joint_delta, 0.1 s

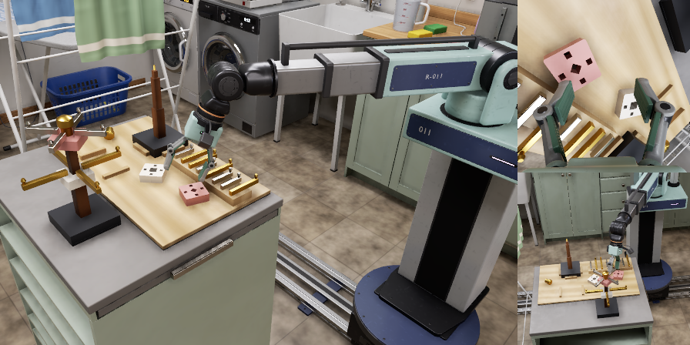R joints 29 90 107 91 3 -65 97, 716 -353 76, 39 -17 -91, 72 -55 41, 72. Torso joints 654. Base. Camera 1222 390 635, -60 -60 -53, -72 69 4

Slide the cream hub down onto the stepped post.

R502502504505486498195500
